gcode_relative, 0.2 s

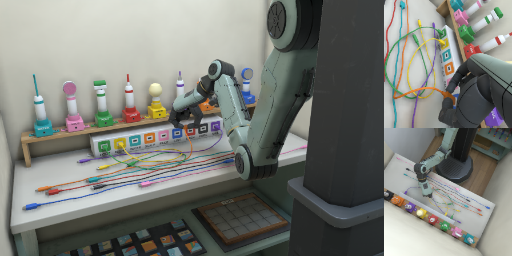R 636 31 97, 24 -11 -96, 56 83 5, 3, tips 22 41 129, 25 71 131, 8 54 76, -14 52 67. Base. Camera -456 454 533, 87 -36 -35, -38 -92 -2

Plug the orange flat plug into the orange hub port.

G91 G1 X6.8 Y33.2 Z-3.5 A0.4 B-0.7 C10.7 S0.0
M100 (thumb) 0.0 0.1 0.9
